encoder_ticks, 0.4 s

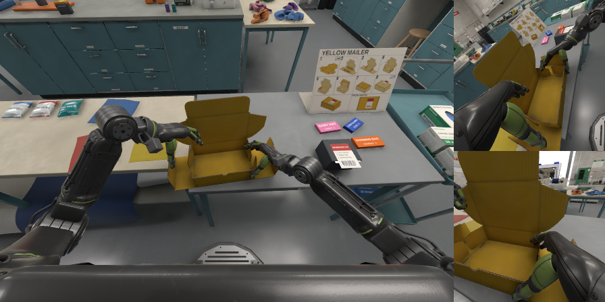R joints 12 40 -35 110 44 -35 42, 454 -89 868, 6 65 -76, 98 10 16, 96, tips 15 -14 122, 21 107 123, 8 108 124, -14 107 121, -28 102 104. L joints 26 34 -20 124 57 -89 8, 411 129 981, -8 -14 -99, -75 66 -3, 96, tips 15 12 123, 21 -106 124, 4 -106 125, -13 -106 122, -28 -104 102. Torso joints 470. Base. Head 0 54. Camera 94 0 1429, 59 0 -81, 0 -100 0
2181,2499,1648,3295,2543,1653,2525,96,15,-14,122,21,107,123,8,108,124,-14,107,121,-28,102,104,2346,2435,1819,3459,2701,1041,2135,96,15,12,123,21,-106,124,4,-106,125,-13,-106,122,-28,-104,102,470,0,0,2048,2047,2663

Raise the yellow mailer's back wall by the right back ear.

2184,2498,1645,3289,2550,1647,2526,96,14,-13,122,21,107,123,4,107,124,-12,103,122,-28,102,104,2194,2485,1936,3377,2883,1241,1806,96,15,12,123,21,-106,124,4,-105,125,-13,-106,122,-28,-104,103,470,0,0,2048,2047,2663
